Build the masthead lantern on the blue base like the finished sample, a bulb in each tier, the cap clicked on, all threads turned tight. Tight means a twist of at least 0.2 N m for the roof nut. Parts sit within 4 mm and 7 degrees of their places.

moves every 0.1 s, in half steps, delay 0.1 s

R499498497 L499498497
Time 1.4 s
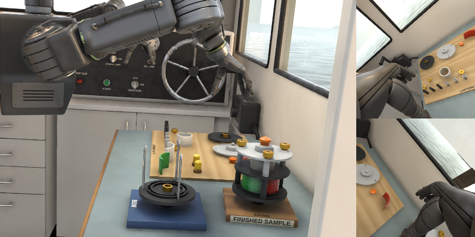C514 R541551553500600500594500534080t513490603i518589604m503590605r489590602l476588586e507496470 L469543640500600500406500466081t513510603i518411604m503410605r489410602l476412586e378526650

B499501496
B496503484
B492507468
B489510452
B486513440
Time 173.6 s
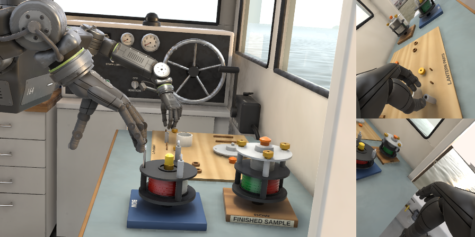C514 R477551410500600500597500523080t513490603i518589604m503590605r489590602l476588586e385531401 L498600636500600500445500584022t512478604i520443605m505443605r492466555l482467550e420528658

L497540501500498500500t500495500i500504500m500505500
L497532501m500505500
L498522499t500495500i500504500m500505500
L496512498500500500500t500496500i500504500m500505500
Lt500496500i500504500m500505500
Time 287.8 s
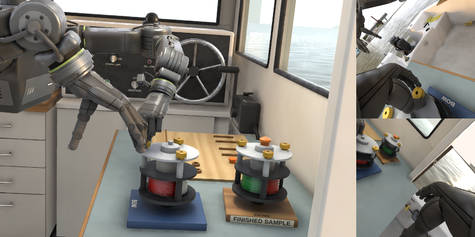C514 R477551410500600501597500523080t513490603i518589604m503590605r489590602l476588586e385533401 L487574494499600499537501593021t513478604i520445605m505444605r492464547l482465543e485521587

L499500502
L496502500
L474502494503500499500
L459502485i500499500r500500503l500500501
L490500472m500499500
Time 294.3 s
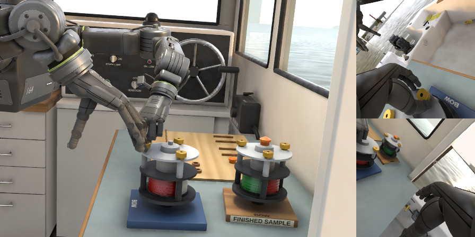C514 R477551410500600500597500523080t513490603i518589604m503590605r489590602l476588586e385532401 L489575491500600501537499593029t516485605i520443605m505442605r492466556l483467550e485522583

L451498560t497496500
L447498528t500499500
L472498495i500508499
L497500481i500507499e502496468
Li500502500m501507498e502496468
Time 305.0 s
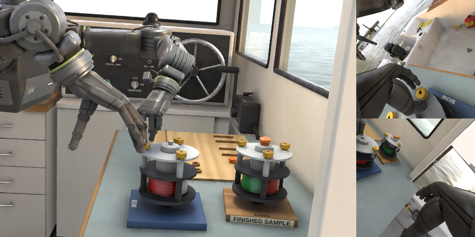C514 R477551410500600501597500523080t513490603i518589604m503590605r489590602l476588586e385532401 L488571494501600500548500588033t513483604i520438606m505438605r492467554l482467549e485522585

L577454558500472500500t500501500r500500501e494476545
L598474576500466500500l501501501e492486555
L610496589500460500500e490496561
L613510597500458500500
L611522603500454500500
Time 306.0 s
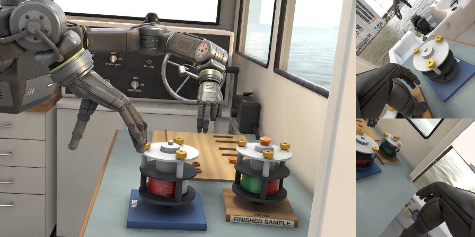C514 R477551410500600501597500523080t513490603i518589604m503590605r489590602l476588586e385533401 L523571525500600499499501600035t512485604i520437606m505436605r492467555l482467550e481521606

L581548623503448499500
L576550625501448498500
L570552627500448500500e479520545
L565556629500450500500e481520540
L560556631500450500500
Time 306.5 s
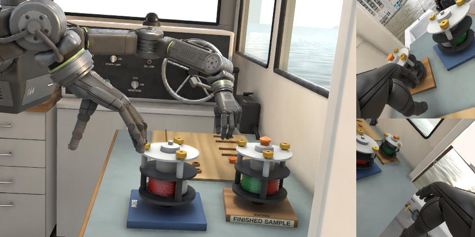C514 R477551410500600501597500523080t513490603i518589604m503590605r489590602l476588586e385533401 L539580548500600500466500594035t512485604i520437606m505436605r492467555l482467550e477524616

L556558632501452498500
L550558634501452498500
L546560634501456498500
L541562634500458500500e482530523
L535562629502462501500e488528514
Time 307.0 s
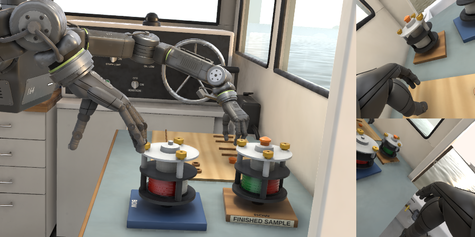C514 R477551410500600501597500523080t513490603i518589604m503590605r489590602l476588586e385533401 L549591572500600499439500579035t512485604i520437606m505436605r492467555l482467550e472529623

L525558610502468501500
L518548586503476499500
L510534554501484498500
hold
hold
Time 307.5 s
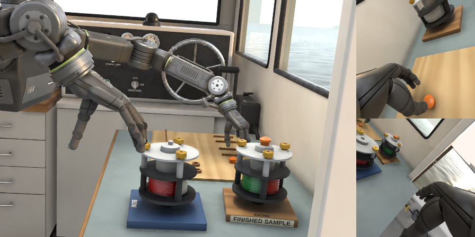C514 R477551410500600500597500523080t513490603i518589604m503590605r489590602l476588586e385532401 L554601590499600500426500567035t512485604i520437606m505436605r492467555l482467550e470534626

hold
hold
hold
L497498501
hold
L496498498
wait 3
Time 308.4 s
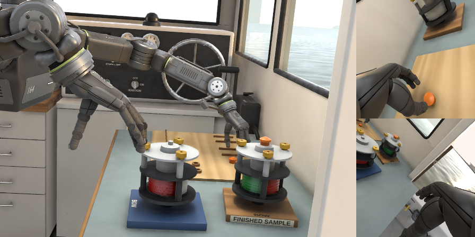C514 R477551410500600500597500523080t513490603i518589604m503590605r489590602l476588586e385532401 L554602590500600500425500566035t512485604i520437606m505436605r492467555l482467550e470534626

L497500501
L497514503
L497530503
L497540503
L498542504t500497500i500504500m500503500
L498538504t500495500i500506500m500505500
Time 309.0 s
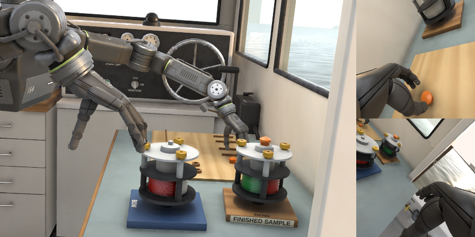C514 R477551410500600500597500523080t513490603i518589604m503590605r489590602l476588586e385532401 L554605591500600500425500566035t512485604i520437606m505436605r492467555l482467550e470536625

L497534503i500506500m500505500
L497524501t500496500i500506500m500505500
Lt500497500i500506500m500505500
Lt500499500i500506500m500505500
Lt500501500i500501499m500505500
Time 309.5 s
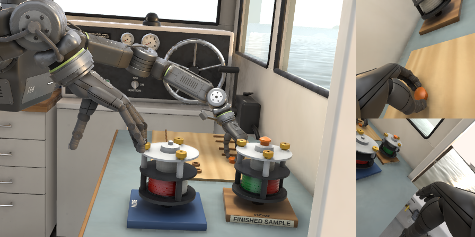C514 R477551410500600500597500523080t513490603i518589604m503590605r489590602l476588586e385532401 L554611591500600500425500566024t512480604i520444606m505443605r492467555l482467550e471540624

Lt501497500i499503499m500501500
Lt501490499i499504499m500501499r500499499l500500499
Lt501486497i499506499m500502498r500500497l500500498
hold
L497496501t501488497i499508498m500506498l501500498
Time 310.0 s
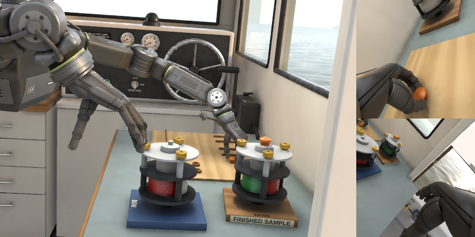C514 R477551410500600501597500523080t513490603i518589604m503590605r489590602l476588586e385532401 L554611591500600500425500566022t512480605i520445606m505445605r492466554l482467549e471540623

L496472500500504500500i499509498r500500498l501500498
L495442496500508500500r500500498
L489406485500514500500e496446520
L481380468500522500500r500500498l500500498
L468370447500528500500
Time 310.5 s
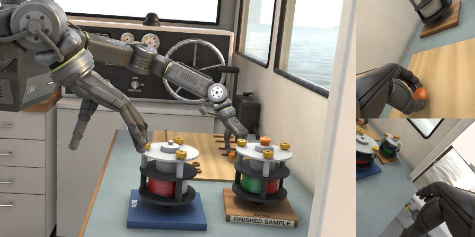C514 R477551410500600500597500523080t513490603i518589604m503590605r489590602l476588586e385532401 L553605590500600500427500569021t512480604i521446606m506445605r492467551l483467546e470537625

L457372426500532500500
L447384409500534500500i498507498m499505499r500499498l500499498
L440396395500538500500
L433410385499540502500e506458490
L430422377499540502500e512462481
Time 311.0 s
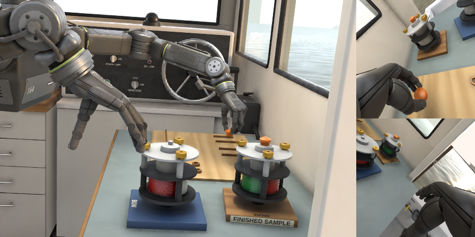C514 R477551410500600500597500523080t513490603i518589604m503590605r489590602l476588586e385532401 L546583577500600500442500581022t512480604i520446606m505445605r492466548l482466544e469526629

L426434371499542502500t502488497r499499499l500499499e519464471
L426442367500542500500e524472462
L424450366500542500500e527474455
L423456364499542502500e531478446
L423462364499542502500e535484437
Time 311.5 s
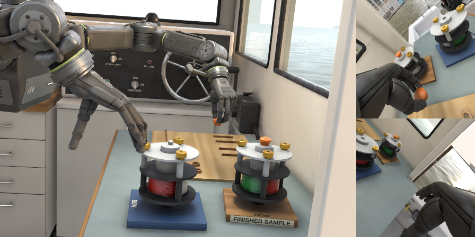C514 R477551410500600500597500523080t513490603i518589604m503590605r489590602l476588586e385532401 L533570553500600501466499594022t512480604i520446606m505446606r491465547l482465543e472519624

L421470363499542502500m500504498r500499500e536488430
L421474363498542499500e537490422
L421478363498540499500e536488415
L421484363498538499500e535492406
L421490363499538502500e531494400
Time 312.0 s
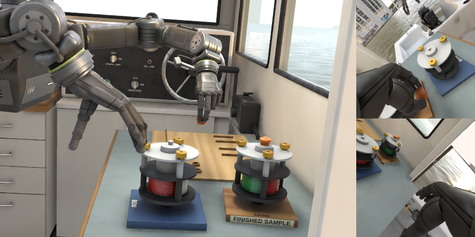C514 R477551410500600500597500523080t513490603i518589604m503590605r489590602l476588586e385532401 L518564524500600501494499600022t512480604i520446606m505446605r491464547l482465543e480515608

L421496363499536502500e527498394
L423504368499532502500
L432512387498526499500
L446518412498520499500
L464516446
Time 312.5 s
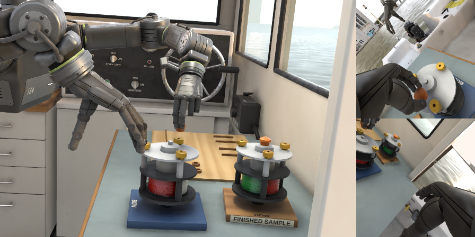C514 R477551410500600501597500523080t513490603i518589604m503590605r489590602l476588586e385533401 L504564499500600501516499599022t512480604i520446606m505446605r491464547l482465543e484516589

hold
hold
hold
hold
Lt500488498
